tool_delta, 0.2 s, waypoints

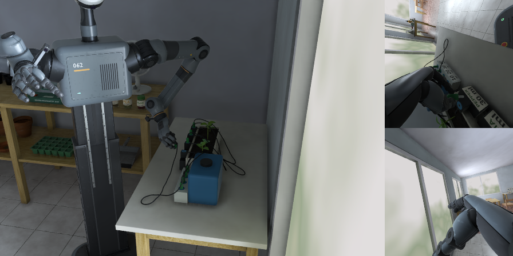R -406 361 992, 76 47 -45, -24 -44 -87, 96, tips 17 -13 122, 29 106 123, 6 107 125, -18 107 121. L -81 864 1628, 66 75 7, 14 -21 97, 1, tips 17 -34 124, 25 -58 125, 6 -45 64, -14 -43 56. Base. Camera 997, 0 43 90, 100 -1 0

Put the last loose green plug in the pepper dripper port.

R500500500 L492503500504497481499t503491498i499509497m500500500r500500500 B500500500
